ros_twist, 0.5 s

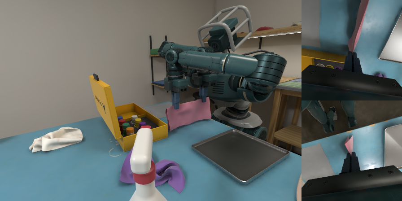R 281 116 115, 0 0 -100, -3 100 0, 2. L 437 120 114, 0 0 -100, -4 100 0, 2. Base. Camera 792 669 338, -38 -88 -29, -91 41 -6

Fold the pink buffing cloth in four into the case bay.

right_twist: {linear: {x: 0.000, y: 0.000, z: 0.000}, angular: {x: 0.00, y: 0.00, z: 0.00}}
right_gripper: {position: 0.000}
left_twist: {linear: {x: 0.000, y: 0.000, z: 0.000}, angular: {x: 0.00, y: 0.00, z: 0.00}}
left_gripper: {position: 0.000}
cmd_vel: {linear: {x: 0.000, y: 0.000}, angular: {z: 0.000}}
